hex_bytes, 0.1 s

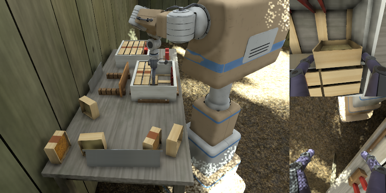R 443 492 1239, 0 100 0, -92 0 -40, 111, tips 0 -64 146, 0 64 146. L 35 619 1041, -1 100 -9, -7 -9 -99, 111, tips 0 65 146, 0 -62 147. Base. Camera 728, -2 58 81, 100 4 0

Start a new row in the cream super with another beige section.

7FD7F68048008008001E98008008008008008008078207D97897FF8021E1800800800800800800800800800
